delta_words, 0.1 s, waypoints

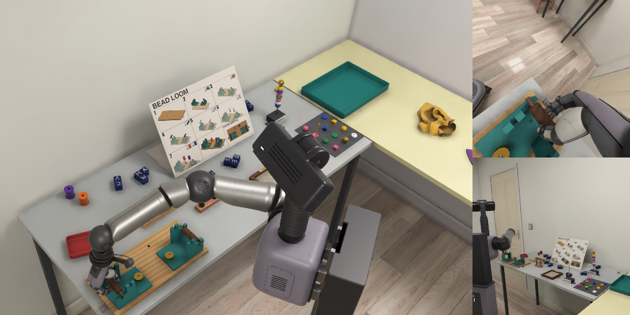R -274 1321 851, 35 88 34, -62 48 -62, 17, tips 13 24 104, 19 54 105, 6 53 105, -8 35 47. Base. Camera 2210, 4 68 73, 100 -7 0

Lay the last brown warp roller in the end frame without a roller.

R left 1 down 12 near 1 tipnear 1 ccw 2 tipright 1 close 14t500512497i500495499m499492497r500500500 B500500500
